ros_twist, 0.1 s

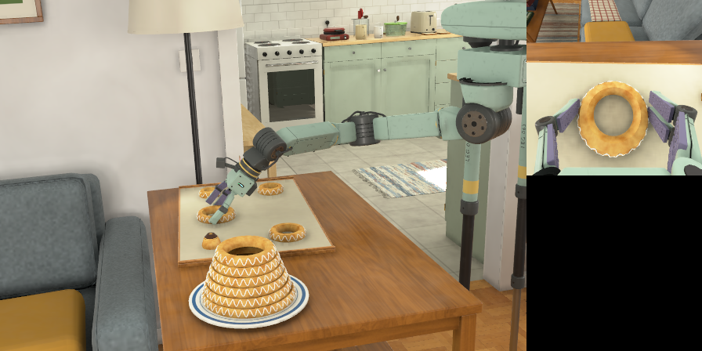R 852 -368 27, 57 -35 -75, -44 -89 8, 103. Base. Camera 1523 1100 614, -47 -83 -29, -86 51 -5

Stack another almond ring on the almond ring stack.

twist: {linear: {x: -0.001, y: -0.001, z: 0.006}, angular: {x: 0.00, y: 0.00, z: 0.00}}
gripper: {position: 0.096}
cmd_vel: {linear: {x: 0.000, y: 0.000}, angular: {z: 0.00}}
